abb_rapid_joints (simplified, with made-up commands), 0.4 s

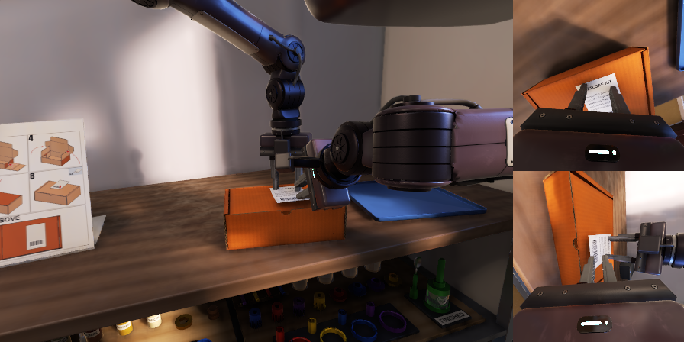R joints -16 10 -69 107 70 -22 -92, 348 16 113, 85 3 -52, 53 -6 85, 13. L joints 83 9 -112 81 -66 -4 127, 455 6 89, 1 0 -100, -58 -81 0, 42. Torso joints 854. Base. Camera -133 234 293, 93 -25 -26, -27 -96 -5
T_ROB_R: MoveAbsJ [-15.9,9.9,-69.2,106.9,69.7,-21.7,-92.0], v10, fine, tool0;
T_ROB_R: g_MoveTo 13.2;
T_ROB_L: MoveAbsJ [83.0,8.6,-112.3,80.8,-65.9,-3.7,127.1], v10, fine, tool0;
T_ROB_L: g_MoveTo 42.0;
Set_torso [854.5];
Set_base [0.0,0.0,0.0];

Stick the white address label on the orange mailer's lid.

T_ROB_R: MoveAbsJ [-30.5,13.2,-69.4,119.4,70.3,-11.3,-100.7], v200, fine, tool0;
T_ROB_L: MoveAbsJ [84.3,9.9,-111.2,83.4,-67.2,-3.0,128.2], v40, fine, tool0;
T_ROB_L: g_MoveTo 42.1;
Set_base [0.1,0.0,0.0];
